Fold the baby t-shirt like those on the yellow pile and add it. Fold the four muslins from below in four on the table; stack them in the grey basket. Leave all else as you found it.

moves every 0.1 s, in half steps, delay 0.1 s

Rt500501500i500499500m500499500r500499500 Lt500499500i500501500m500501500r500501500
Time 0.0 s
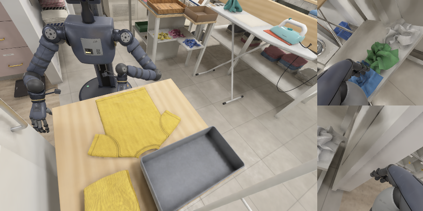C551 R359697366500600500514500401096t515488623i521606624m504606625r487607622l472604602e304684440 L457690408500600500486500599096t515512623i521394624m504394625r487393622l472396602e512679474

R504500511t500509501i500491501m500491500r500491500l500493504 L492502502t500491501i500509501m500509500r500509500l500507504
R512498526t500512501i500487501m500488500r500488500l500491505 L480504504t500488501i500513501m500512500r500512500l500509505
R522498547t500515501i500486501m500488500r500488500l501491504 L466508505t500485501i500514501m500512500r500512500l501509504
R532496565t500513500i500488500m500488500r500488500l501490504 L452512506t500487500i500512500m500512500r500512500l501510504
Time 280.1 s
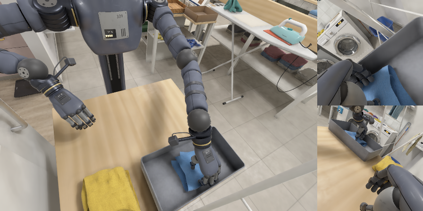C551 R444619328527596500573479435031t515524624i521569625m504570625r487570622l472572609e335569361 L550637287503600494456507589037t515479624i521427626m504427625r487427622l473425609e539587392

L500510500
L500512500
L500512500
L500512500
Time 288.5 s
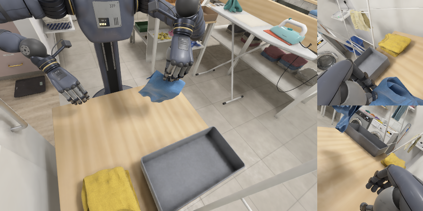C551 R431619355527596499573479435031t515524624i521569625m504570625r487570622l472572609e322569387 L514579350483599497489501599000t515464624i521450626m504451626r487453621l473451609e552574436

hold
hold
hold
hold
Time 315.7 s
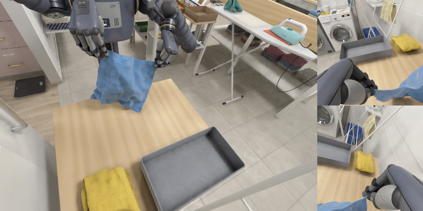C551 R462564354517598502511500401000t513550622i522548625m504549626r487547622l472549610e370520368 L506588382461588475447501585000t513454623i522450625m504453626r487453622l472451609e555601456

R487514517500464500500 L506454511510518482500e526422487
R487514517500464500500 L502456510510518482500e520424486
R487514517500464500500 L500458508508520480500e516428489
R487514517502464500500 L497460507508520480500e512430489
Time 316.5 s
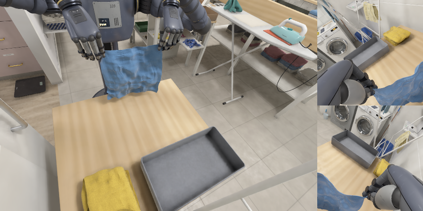C551 R457570360514598510557500418000t513550622i522547625m504549626r487547622l472549610e355531368 L508571387482598495471500596000t513453623i522450625m504452626r487453622l472451609e563571452

hold
hold
hold
hold
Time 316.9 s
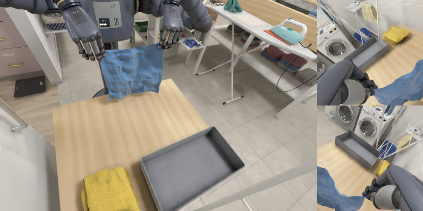C551 R457570361514599510560500420000t513550622i522547625m504549626r487547622l472549610e355532368 L508571387483598495472500596000t513453623i522450625m504452626r487453622l472451609e563570451

hold
hold
hold
hold
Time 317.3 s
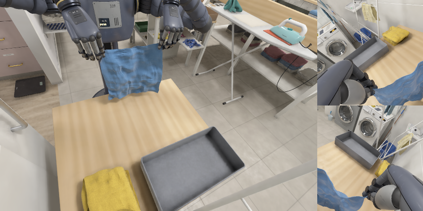C551 R457570361514598510559500420000t513550622i522547625m504549626r487547622l472549610e355532368 L508571387483598495472500596000t513453623i522450625m504452626r487453622l472451609e563570451

R494514501502500502500 L501514506502500500500e507494515
R491532504503498504500 L504530509504500501500e514494530
R492546502505498503500 L508544509504500501500e513506532
R498552492505498503500 L510552498506502501500
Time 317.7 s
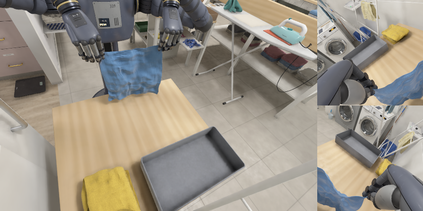C551 R456574361513599511560501420000t513550622i522547625m504549626r487547622l472549610e354533368 L509574388483598497472498596000t513453623i522450625m504452626r487453622l472451609e564570455

R510550471505500503500 L518552476507502503500
R521546453505500503500 L523546454
R527542443505498503500 L528542445504500501500
R528540445505498503500 L528540445506502501500
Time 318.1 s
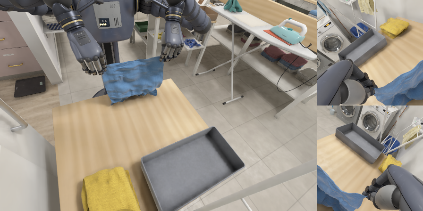C551 R457584356510598515560506420000t513550622i522547625m504549626r487547622l472549610e356538365 L512584383481598500473494596000t513453623i522450625m504452626r487453622l472451609e565575457

R526538448505500503500e534510485 L526538446506502501500
R526538450505500503500 L524538448504500501500
R526536450505498503500 L524538450504500501500
R524538448505498503500 L524538450506500501500
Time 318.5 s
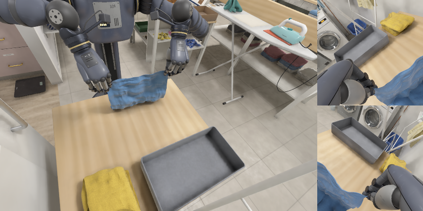C551 R463593345508598519560511421000t513551622i522548625m504549626r487547622l472549610e364541361 L518593372480598505474490596000t513453623i522450625m504452626r487453622l472451609e562578453

R524540448 L524538448504500501500
R524542450502500502500 L524540450502500502500
R523542454503500504500 L523542452502502502500
R523542454e539516490 L523544454502502502500
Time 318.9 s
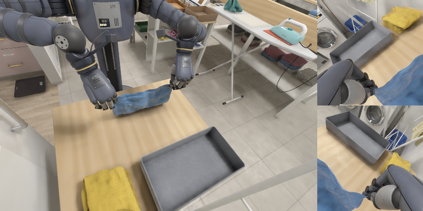C551 R468601334505597522561515422000t513551622i522548625m504549626r487547622l472549610e371546358 L523601361479597509474486596000t513453623i522450625m504452626r487453622l472451609e559581448

R523544454502498502500 L521546455502500502500
R521546455 L521546455502500500500
R520550457 L520548457
R519548461 L519548461
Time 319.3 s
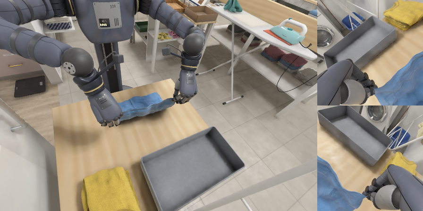C551 R473611324503597525561517423000t513551622i522548625m504549626r487547622l472549610e380551356 L528611351478597512475483595000t513453623i522450625m504452626r487453622l472451609e555584443

R516538470 L514540471
R510526482 L510528482
R504514491 L504512491
L502502498
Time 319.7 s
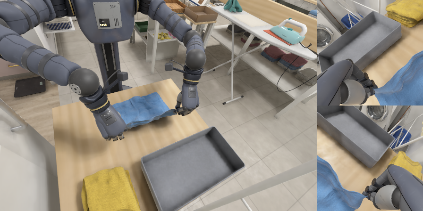C551 R477620317503597524561517423000t513551622i522548625m504549626r487547622l472549610e386557355 L531620344478597512476483595000t513453623i522450625m504452626r487453622l472451609e552587439

hold
hold
hold
R494494509494502499500 L494496511495496497500
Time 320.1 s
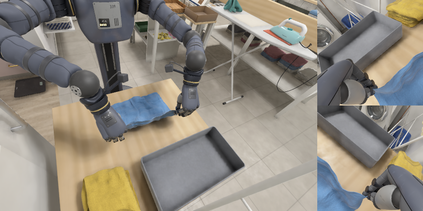C551 R477620317503597524561517423000t513551622i522548625m504549626r487547622l472549610e386557355 L532620344479597512475483595000t513453623i522450625m504452626r487453622l472451609e552587439

R488490523489506496500 L488490523491494494500
R479488539482508491500e454474505 L481488539484494491500
R476488550477508488500e445470509 L476488550477492488500
R473494557477506488500 L473494557475492489500
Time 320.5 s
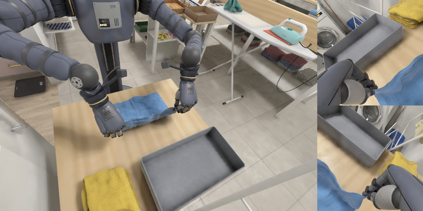C551 R475619321507598516559509420000t513551622i522548625m504549626r487547622l472549610e380554355 L530619348482598504471491595000t513453623i522450625m504452626r487453622l472451609e555588445

R473500557479506488500 L473500557476494491500
R471506555481504488500 L472506555478496492500
R472510555481504486500 L472510555480498494500
R479510545485502489500 L477510546483498495500
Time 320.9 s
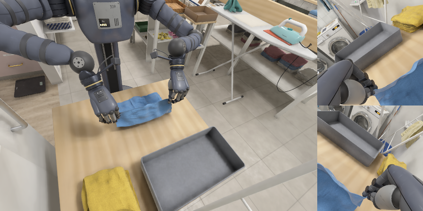C551 R469618332517599499555490417000t513550622i522548625m504549626r487547622l472549610e369553357 L524618359490598485467511594000t513453623i522450625m504452626r487453622l472451609e560593458

R486506533490502492500 L484508532487498497500
R493504516 L491506516
R497504505498500498500
hold
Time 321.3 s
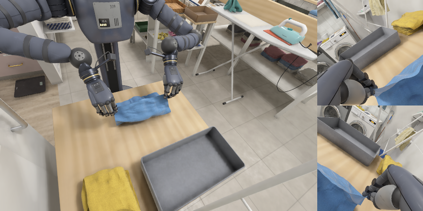C551 R466620339523597491553480418000t513550622i522547625m504549626r487547622l472549610e363558358 L520620366494597476466521592000t513453623i522450625m504452626r487453622l472451609e561596466

L500500500
hold
hold
hold
R500504508498500500500 L500504508498500498500
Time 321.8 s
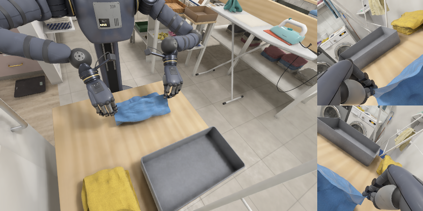C551 R466620339523597491553479418000t513550622i522547625m504549626r487547622l472549610e363558358 L520620366493597476466520592000t513453623i522450625m504452626r487453622l472451609e561596466

R498510519496500499500 L498508519495502497500
R496516529491498498500e502514500 L496516531493502495500
R493520536489498496500e502514500 L497520537491500494500
R492522540489498496500e498524498 L492522540491502494500
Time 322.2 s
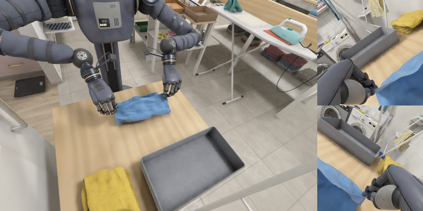C551 R465622344524596486554475419000t513551622i522547625m504549626r487547622l472549610e363560358 L520622371496596472468525591000t513453623i522450625m504452626r487453622l472451609e562597470

R490524539489498496500 L490524539491502494500
R487524535491500494500 L487524535491500494500
R485526534491500494500 L485526534489500496500
R485528534491500494500 L485528534489500496500
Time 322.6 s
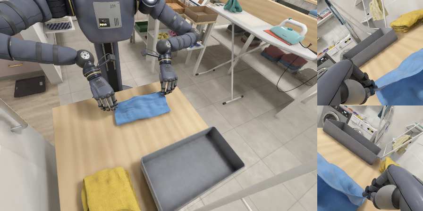C551 R463627351528594479553467422000t513551622i522547625m504549626r487547622l472549610e362566358 L518627379500594465470533589000t513453623i522451625m504452626r487453622l472451609e562600479

R484528532491502494500e496530503 L484530532489500496500
R485530528491502494500 L486530529489498498500
R489532525493500493500 L489532525491498498500
R491530518495500495500 L491528518493500497500
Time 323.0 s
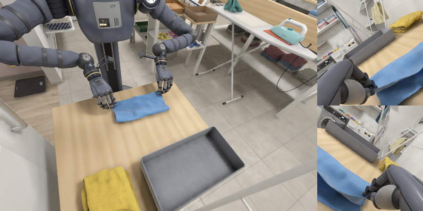C551 R460634358532591472551459424000t513551622i522547625m504549626r487547622l472549610e361573359 L515634385502591458470541586000t513453623i522451625m504452626r487453622l472451609e560604487

R494522511 L494522511496500499500
R497510505498500498500 L497512505
R498504502
hold
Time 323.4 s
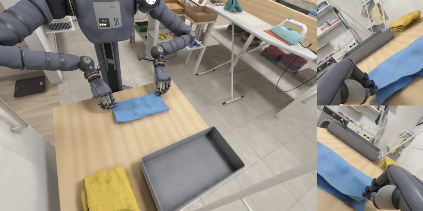C551 R459637360534589470550456425000t513551622i522547625m504549626r487547622l472549610e361578360 L514637387503589456470543585000t513453623i522451625m504452626r487453622l472451609e559606491

hold
hold
Re489518508
Re477542519
Re473554526 Le504494497
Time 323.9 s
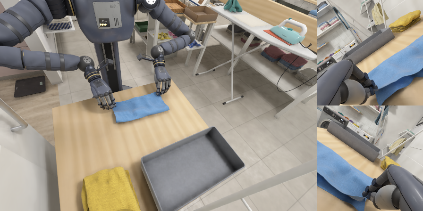C551 R459637360534589470550456425000t513551622i522547625m504549626r487547622l472549610e360580361 L514637387503590456470543585000t513453623i522451625m504452626r487453622l472451609e559606491

Re475552528
Re476554532
Re480554533
Re482550532
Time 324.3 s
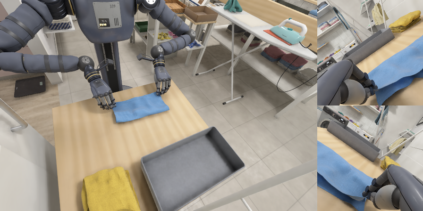C551 R459637360534589471550457425000t513551622i522547625m504549626r487547622l472549610e354591367 L514637387503590456470543585000t513453623i522451625m504452626r487453622l472451609e559606490

Re486550533
Re487552537
Re490552539
Re492552542
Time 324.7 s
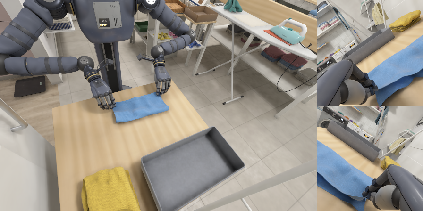C551 R459637360533590471550457425000t513551622i522547625m504549626r487547622l472549610e351602374 L514637387503590456470543585000t513453623i522451625m504452626r487453622l472451609e559606490

R502498500e497552544
Re499550545
R500500500e501550547
Re505552552
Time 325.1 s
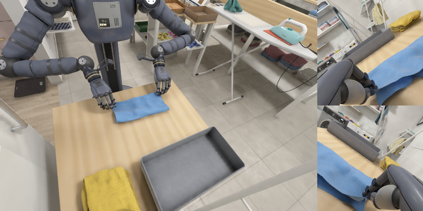C551 R459637360534590471550457425000t513551622i522547625m504549626r487547622l472549610e350612383 L514637387503590456470543585000t513453623i522451625m504452626r487453622l472451609e559606490

Re507554556
R498500502t507526483i497483491m501489494r500502500l500502500e507538543 L498498502t507469482i497519490m501509494r500498500l500497501
R495500503t504506495i499499498m500503499r500511501l499508501e501516522 L499500506t504491494i499503497m500493500r500489501l499490501
R493500506t503482502i500515501m501514500r500515500l499521501e496502509 L500500508t503516501i500486500m500481502r499483501l499483501
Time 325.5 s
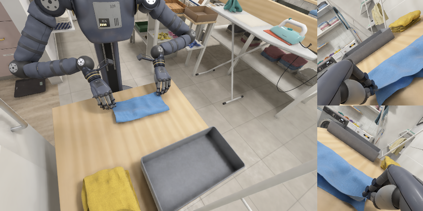C551 R459637360534590471550457425000t513551622i522547625m503549626r487547622l472549610e351622393 L514637387503590456470543585000t513453623i522451625m503452626r487453622l472451609e559606490

R493500507t503474504i500520501m502517500r500517500l500515500e495498503 L500500508t503525502i500486500m501483500r500485500l500483500
R495500507t503469505i500521502 L500500508t504528503i499480500r501492499l501490499
R495500505i499512500m501507500r500507500l501505499 L500500510t501514501i499488500m501493499r501493499l501493499
R493500506t500496500i499503500l501504499 L498500509t500503500i499495500
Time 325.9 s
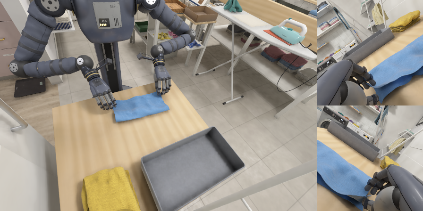C551 R458637361534589470550456425021t515529624i522565625m504565625r487566622l472567610e349623394 L513637389503590456470543585024t515474624i522435625m503435626r487436622l472432610e559605492

R493500507t500502500 L498500509r500496500
R493500507i500498500 L498500509t500498500
R493500507t500502500 L498500509i500501500
R491492506500496502500 L500494512500502500500
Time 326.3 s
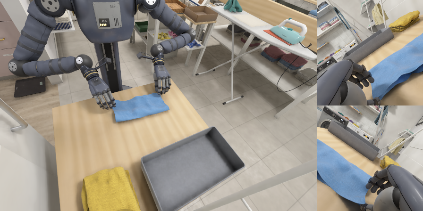C551 R456637362534589470550456425028t515525624i521568625m504568625r487569622l472570609e348622395 L513637391503590456470543585032t515477624i521430625m504430625r487430621l472428609e560605493

R487482507501490504500 L503484516500508500500
R483472506501482506500 L503476516502514500500
R485466505502474510500 L503472516502518500500
R490470500502470512500 L502474510502518500500
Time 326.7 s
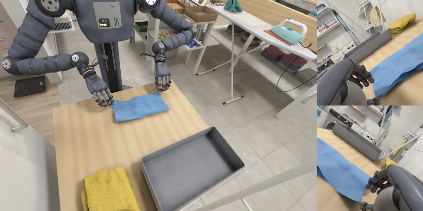C551 R454634364534590473556458429027t515526624i521568625m504568625r487569622l472571609e344617393 L513634394501590456475543587031t515476624i521431625m504430625r487430621l472428609e562600496

R499478494502468512500 L503480504502516500500
R504484489504468511500 L504486497502514500500
R507486486504468511500 L501488496502514500500
R509486484504470511500 L501488494502514498500
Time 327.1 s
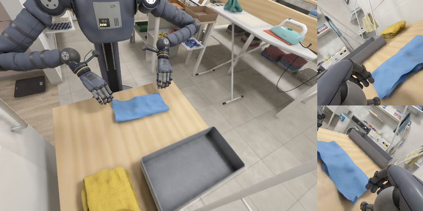C551 R453629363530594482575465443027t515526624i521568625m504568625r487569622l472571609e340605385 L514630395496590457486542590031t515476624i521431625m504430625r487430621l472428609e565593499

R510488482504470509500 L501490494500512498500
R512490481506468509500 L501490494500512498500
R512492479506468511500 L501492494502514500500
R512494479504470511500 L500494492502514500500
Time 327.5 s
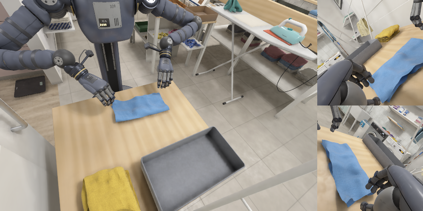C551 R455627360526596492588473461027t515526624i521568625m504568625r487569622l472571609e341597378 L514628394493591458495541591031t515476624i521431625m504430625r487430621l472428609e566589500

R512496481504470511500 L500496492500514498500
R511496485502468512500 L500498492500514498500
R512498487500468510500 L500498492502512498500
R512500487500468508500e530490477 L498500492502512498500
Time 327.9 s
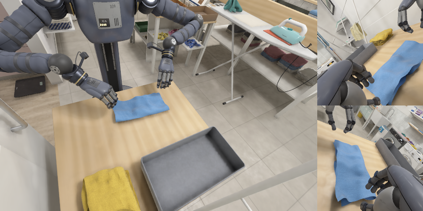C551 R457626356518598500597482482027t515526624i521568625m504568625r487569622l472571609e347593372 L514627392490591460505541591031t515476624i521431625m504430625r487430621l472428609e567586499

R512502487498468509500 L496500493502512498500
R513504491498468509500 L498502490502512500500
R515506493498468509500 L496502491502512500500
R515506493496468509500 L496502489502512498500
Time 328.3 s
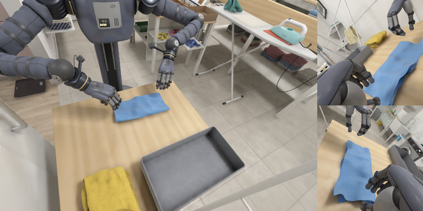C551 R459626354512599502599488506027t515526624i521568625m504568625r487569622l472571609e354592367 L513627390488592462514539591031t515476624i521431625m504430625r487430621l472428609e568585497

R517508492496468509500 L494502489502512498500
R517510492496468509500 L494504489502512498500
R517510492498468509500 L496504489502512498500
R515510495497472507500 L496504489500510498500
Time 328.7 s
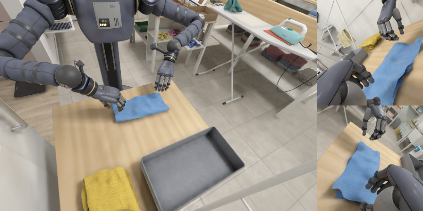C551 R463628352504600501595495530027t515526624i521568625m504568625r487569622l472571609e364592363 L512628388486592464523538590031t515476624i521431625m504430625r487430621l472428609e568584494

R512508498497480505500 L496504491500506500500
R506506499499488504500 L495502495500504500500
hold
hold
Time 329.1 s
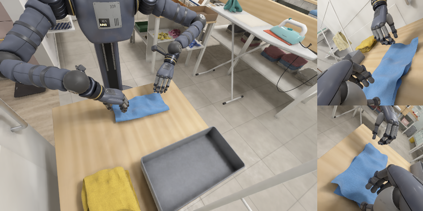C551 R465630351500600500589500545027t515526624i521568625m504568625r487569622l472571609e371592362 L511629386485593465528538588031t515476624i521431625m504430625r487430621l472428609e568584491

hold
R498502500 L499506496
R496508501 L498514488
R496516501 L496522482
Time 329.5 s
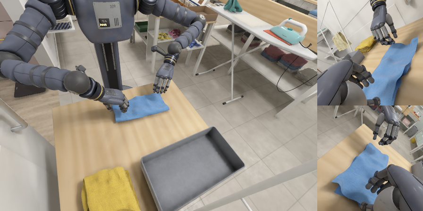C551 R465630351500600500589500545027t515526624i521568625m504568625r487569622l472571609e371592362 L511629385485593465528538588031t515476624i521431625m504430625r487430621l472428609e568584491

R496524501 L496528482
R498528500 L498528490e498508488
R498530500 L497526496e496508491
R500526502 L500518500
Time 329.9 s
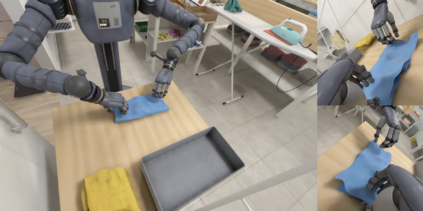C551 R464635351500600500589500545027t515526624i521568625m504568625r487569622l472571609e370594362 L510635382485593466528537588031t515476624i521431625m504430625r487430621l472428609e567587487

R500520502 L500514500
hold
R500502500 L500502500
R500500500
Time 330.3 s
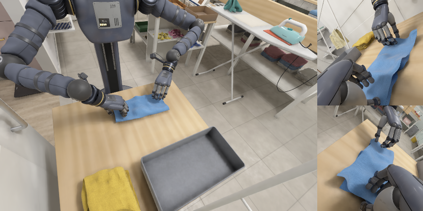C551 R464639351500600500589500545027t515526624i521568625m504568625r487569622l472571609e370596363 L510638382485593465528538588031t515476624i521431625m504430625r487430621l472428609e567589487

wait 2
R500504500 L500502500
R502508502 L500504500
R502508502 L500506500
R502508502 L500504500
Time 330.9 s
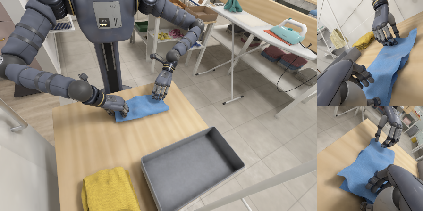C551 R465640352500600500589500545027t515526624i521568625m504568625r487569622l472571609e370596363 L510638382485593465528538588031t515476624i521431625m504430625r487430621l472428609e567589487

R502508502 L500504500
R502508502 L498506500t499500500
R500506500
R500504500 L500504500
